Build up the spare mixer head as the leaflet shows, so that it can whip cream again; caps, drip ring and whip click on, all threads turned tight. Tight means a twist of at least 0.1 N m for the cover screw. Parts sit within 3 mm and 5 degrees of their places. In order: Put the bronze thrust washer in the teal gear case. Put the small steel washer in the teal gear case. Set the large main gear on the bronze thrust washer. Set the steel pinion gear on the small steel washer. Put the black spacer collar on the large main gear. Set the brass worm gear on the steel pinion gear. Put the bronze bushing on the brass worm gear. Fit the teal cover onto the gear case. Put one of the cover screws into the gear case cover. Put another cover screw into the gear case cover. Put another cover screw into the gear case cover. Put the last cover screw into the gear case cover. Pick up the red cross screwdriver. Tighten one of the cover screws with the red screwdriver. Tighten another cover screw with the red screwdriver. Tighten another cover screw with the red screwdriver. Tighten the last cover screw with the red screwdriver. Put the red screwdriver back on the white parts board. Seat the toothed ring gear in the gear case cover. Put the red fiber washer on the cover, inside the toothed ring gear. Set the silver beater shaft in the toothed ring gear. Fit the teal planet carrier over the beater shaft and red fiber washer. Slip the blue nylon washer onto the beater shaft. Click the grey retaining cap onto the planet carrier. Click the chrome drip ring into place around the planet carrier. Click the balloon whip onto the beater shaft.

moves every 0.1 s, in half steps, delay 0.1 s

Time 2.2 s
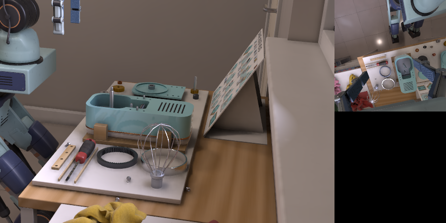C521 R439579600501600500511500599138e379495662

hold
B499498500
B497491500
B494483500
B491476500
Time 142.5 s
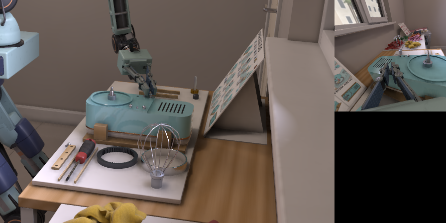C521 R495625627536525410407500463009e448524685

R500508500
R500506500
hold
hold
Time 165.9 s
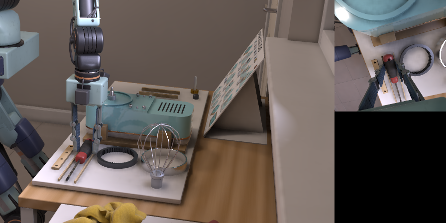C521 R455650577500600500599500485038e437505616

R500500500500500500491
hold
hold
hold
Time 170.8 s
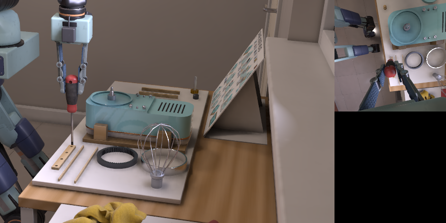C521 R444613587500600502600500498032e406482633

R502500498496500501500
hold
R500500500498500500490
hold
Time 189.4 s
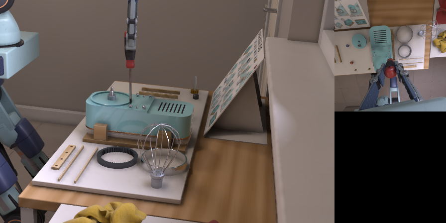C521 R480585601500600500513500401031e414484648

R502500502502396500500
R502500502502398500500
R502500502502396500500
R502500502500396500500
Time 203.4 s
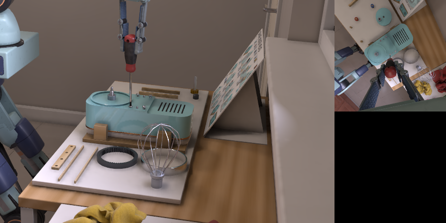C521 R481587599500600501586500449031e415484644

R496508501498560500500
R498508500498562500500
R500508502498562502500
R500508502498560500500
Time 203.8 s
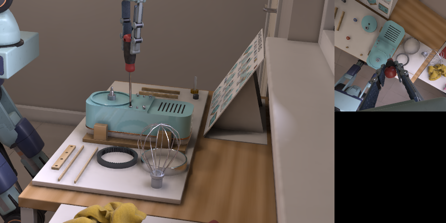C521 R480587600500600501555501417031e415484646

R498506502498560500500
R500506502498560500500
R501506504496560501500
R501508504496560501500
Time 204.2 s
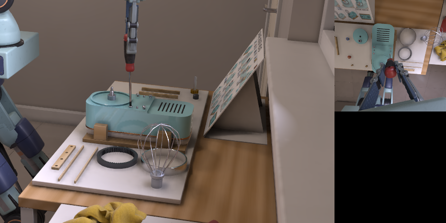C521 R480587601500600501514501401031e416485649

R502508502498556500500
R502508500498536500500
R502508500498514500500
hold
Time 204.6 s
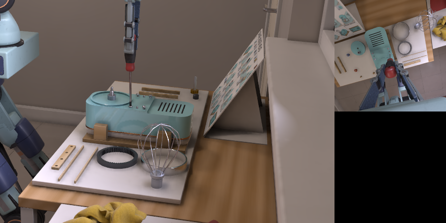C521 R480587601500600501482501402031e417485651

hold
R500496498
R500486498498492500500
R500486498498456500500
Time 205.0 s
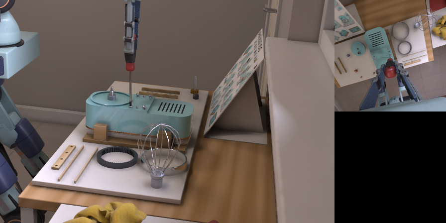C521 R480586601500600500482500402031e417485651

R502494502500418500500
R504500501502400500500
R502500502502396500500
R502500500502398500500
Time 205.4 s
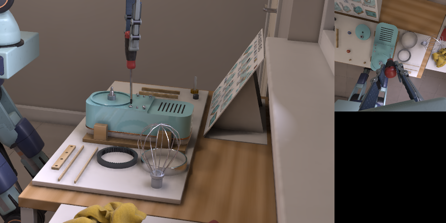C521 R481585601500600500542500409031e415484648

R502500500502398500500
R502500500502396500500
R502500502500396500500
R502500502500396500500
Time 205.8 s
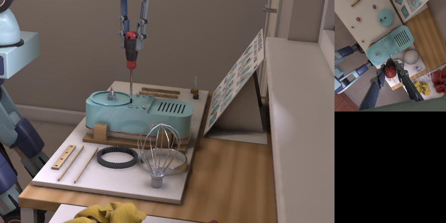C521 R481585601500600500594500466031e413483645

R500500502502398500500
R500500500502396500500
R502500500502398500500
R502500502500398500500
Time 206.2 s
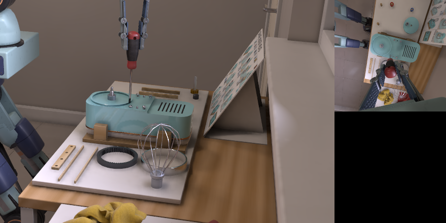C521 R482585602500600500590500543031e412483642

R502500502500396500500
R500500502502396500500
R502500502502396500500
R502500500500396500500e500500498
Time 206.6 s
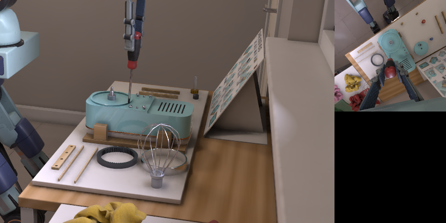C521 R482585602500600500534500594031e411483639

R502498500500396500500
R502500502502396500500
R500500500502398500500
R500500502500396498500
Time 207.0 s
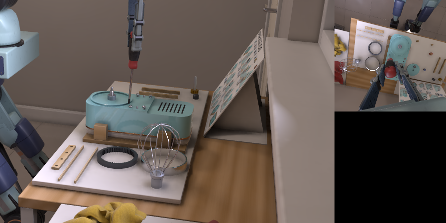C521 R482585602500600500456500590031e411483638

R502500502500396498500
R502500502500398500500
R502500502502404500500
R500500500502440500500
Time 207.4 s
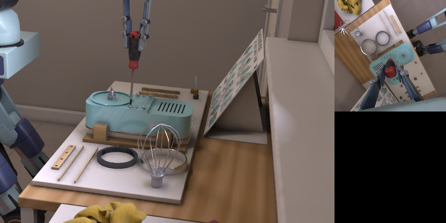C521 R483585602500600500406500534031e410483636

R500500498500478500500
hold
hold
hold
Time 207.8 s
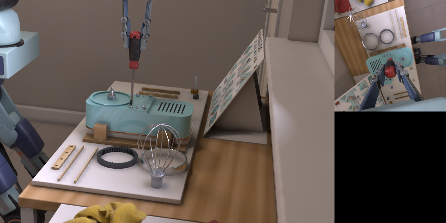C521 R483585602500600500401500516031e410483635

R500508500
R498516500500504500500
R500514500500526500500
R504510499500548500500
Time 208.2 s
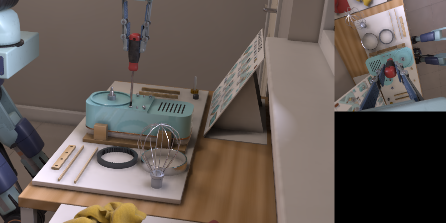C521 R483586602500600500402500520031e410483635

R503508497500558500500
R503508497500560500500
R503508497498560498500
R503508497498560500500
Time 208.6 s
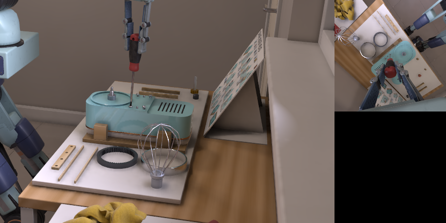C521 R483586602500600500419499559031e412483635

R503508495498560500500
R501508494500560500500
R501508496498560498500
R501506496498562500500
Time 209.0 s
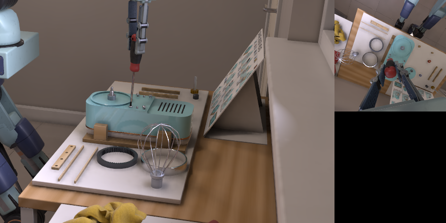C521 R484586601500600501452499588031e413484636

R501508496498560500500
R499508494498560500500
R499508494498560498500
R499508494498560500500
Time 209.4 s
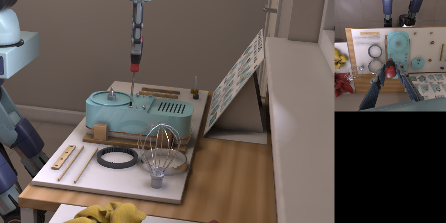C521 R484586600500600501496499600031e414484637

R499508496498562500500
R497508497496560501500
R497508497496560501500
R497508497498560500500
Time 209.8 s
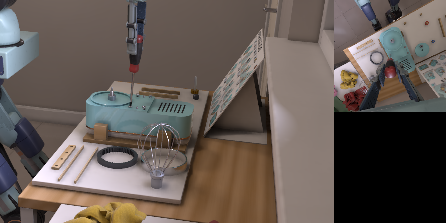C521 R483587600500600501540499592031e414484639

R497506497498562500500
R497508497498560500500
R497508497498560500500
R498508498498560500500
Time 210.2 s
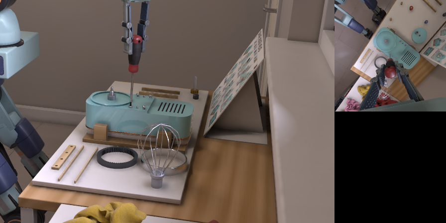C521 R483587599500600501576499565031e414484640

R496506499496560501500
R496508499496560501500
R496508499498560500500
R496508499498562500500
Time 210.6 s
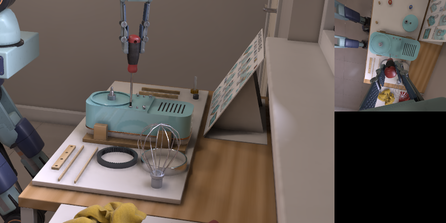C521 R482587599500600501597499525031e414484641

R496508499498560500500
R496508501498562500500
R498508500498560502500
R498508500498560502500
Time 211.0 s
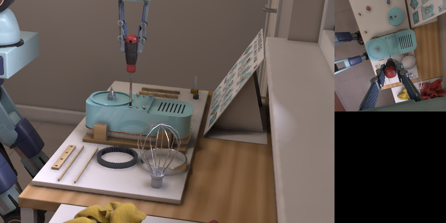C521 R481587599501600501598500480031e414484643

R498506500498560500500
R497506503496560501500
R498508502496560501500
R498508502498560500500
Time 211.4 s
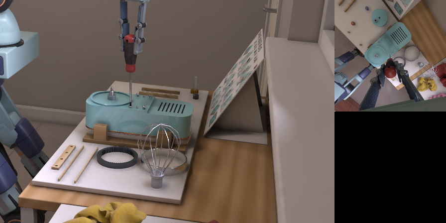C521 R481587600500600501580500440031e415484645

R498508500498560500500
R498508502498560500500
R500508502498560500500
R500508502498562500500
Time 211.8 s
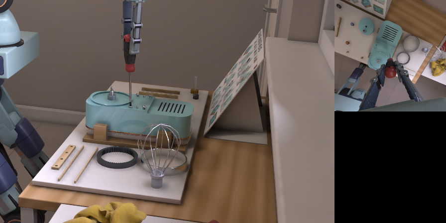C521 R480587600500600501546501411031e415484647

R501506504498562500500
R501506504496560501500
R503506503498560500500
R502508502498556500500
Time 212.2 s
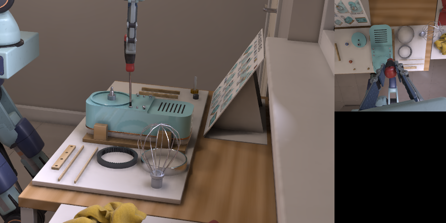C521 R480587601500600501502501400031e416485650

R502508500498536498500
hold
hold
hold
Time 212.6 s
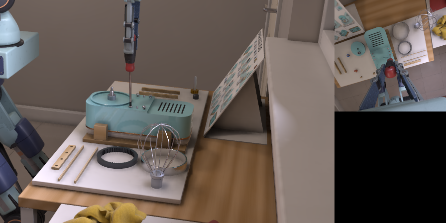C521 R480587601500600501481501402031e417486651

R502496500
R502486500498494498500
R502486498498456498500
R502494500500416500500
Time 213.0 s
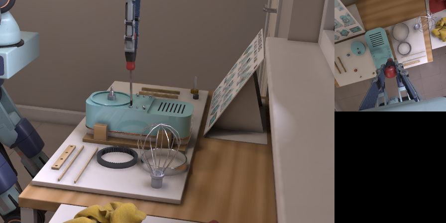C521 R481585601500600500487500401031e416485651

R503500497500400502500
R503500497502398500500
R504500499502398500500
R502500500500396500500
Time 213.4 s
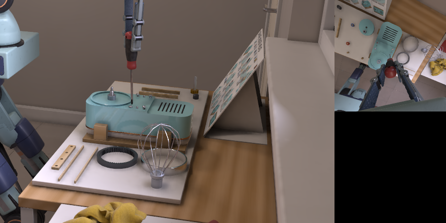C521 R481585601500600500559500419031e414484647

R504500499500396500500
R502500498502396500500
R502500498502396500500
R504500499500398500500
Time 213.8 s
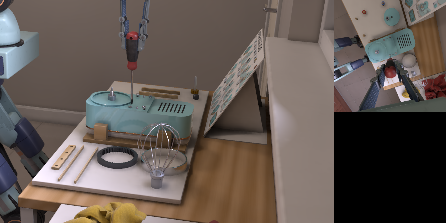C521 R482585600500600500599500485031e413484644

R504500499500396500500
R504500499500396500500
R502500498500396500500
R502500500500394500500
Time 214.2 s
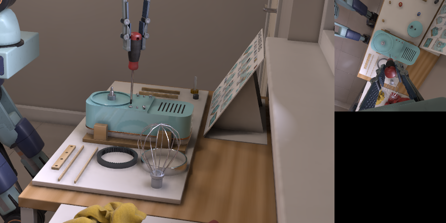C521 R483585600500600500581500559031e413483641

R504500499502396500500
R504500499502404500500
R502500498500440500500
hold
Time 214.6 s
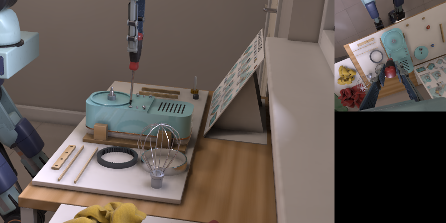C521 R483585600500600500521500598031e412483638

R500500500500496500500
hold
hold
hold
R502504502
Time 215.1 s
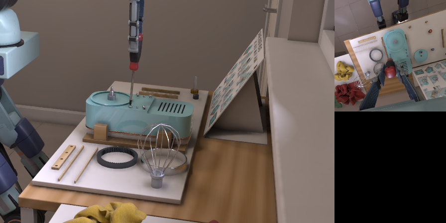C521 R483585600500600500517500599031e412483638

R503510503
R502516502
R500518500500504500500
R500518498500524500500
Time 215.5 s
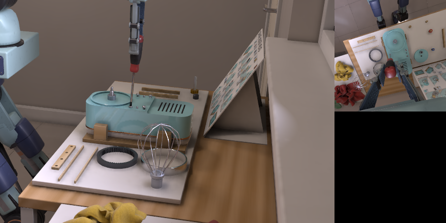C521 R484587600500600500517500599031e413484638

R499516496500544500500
R499512496498554500500
R497510497498558500500
R496508499498556500500
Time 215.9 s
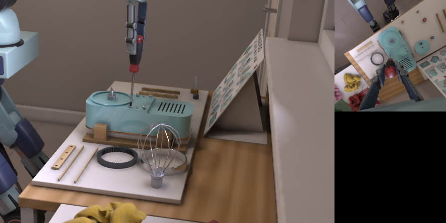C521 R483587600500600500547500588031e414484638

R495508497500556500500
R495508497500556500500
R496508499498556500500
R496506501498558500500
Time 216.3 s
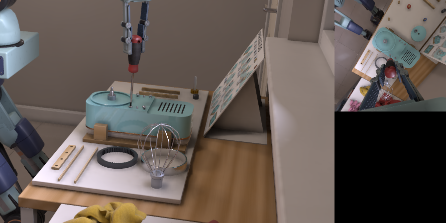C521 R483587599501600500579499561031e414484639

R496506499500558500500
R496508499500556500500
R496508501500554502500
R498508500498542502500
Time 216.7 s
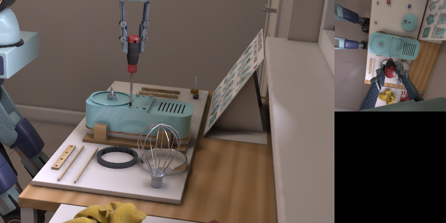C521 R482587599501600500597499524031e413484641

R502500500500498500500
hold
hold
hold
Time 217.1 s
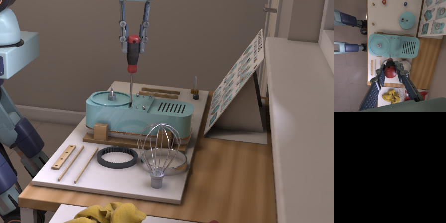C521 R482587599500600500598500520031e414484641

hold
R500494500500498500500
R500486500500496500500
R500478500
R500476500500496500500
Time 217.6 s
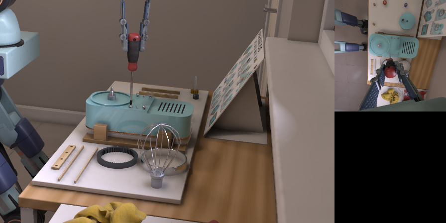C521 R482585599500600500598500522031e413484641

R501480504500486500500
R504486507500472500500
R505494511500452500500
R507500515500434500500
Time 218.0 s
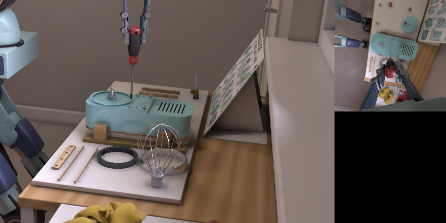C521 R482581600501600500593500537031e411483641

R508502517502426500500
R508502517502424500500
R508502517500426500500
R508502519500426500500
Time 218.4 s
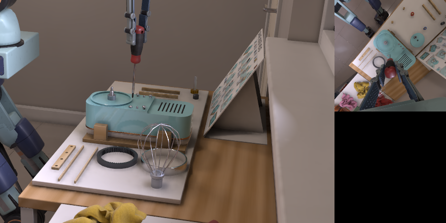C521 R484581604500600500559499581031e411483640

R508500519500426500500
R508500517500424500500
R508502517502424500500
R508502517502424500500
